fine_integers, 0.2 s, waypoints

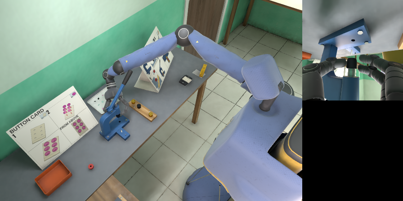R 707 322 94, -70 37 -62, -46 -89 0, 30, tips 0 -27 158, 15 25 160, -15 25 160. Camera -38 702 1238, 47 -41 -78, -69 -73 -3
70664,32154,9401,-25734,6240,12534,3015,0,-2732,15835,1517,2544,15980,-1517,2523,15987

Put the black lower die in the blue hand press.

70769,32095,9398,-25741,6260,12527,4519,0,-3632,15835,1517,3344,15979,-1517,3323,15987
